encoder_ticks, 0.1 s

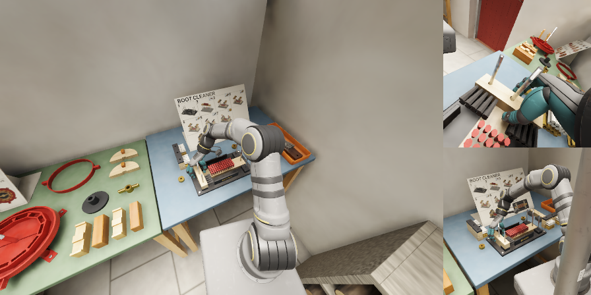R joints 11 40 26 91 22 68 -97, 423 156 50, -26 -6 -96, -20 98 0, 44, tips 12 11 104, 20 68 106, 5 67 105. Torso joints 507. Base. Camera 17 140 658, 66 -16 -74, -23 -97 0
2176,2505,2341,3086,2299,2820,946,44,12,11,104,20,68,106,5,67,105,507,0,0,2048

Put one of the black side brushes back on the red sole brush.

2178,2483,2345,3080,2303,2844,960,45,12,11,105,20,68,106,5,67,105,507,0,0,2048
